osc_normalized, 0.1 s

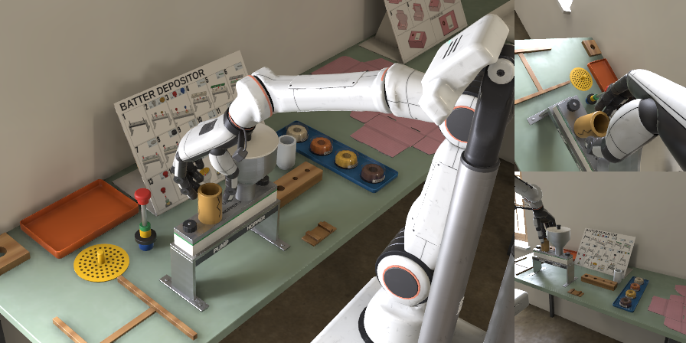R 516 52 251, -4 -17 -99, 93 36 -10, 55, tips 21 29 176, 30 105 178, 6 106 178, -18 106 173, -39 109 155. Base. Camera -334 1040 1276, 48 -65 -60, -79 -61 3

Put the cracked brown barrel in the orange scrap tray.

[0.001, -0.003, -0.005, 0.000, 0.000, 0.000, 0.43, 0.000, -0.015, -0.003, 0.000, 0.013, 0.000, 0.002, 0.019, 0.000, 0.000, 0.000, 0.000, 0.000, 0.000, 0.000, 0.000, 0.000, 0.000]
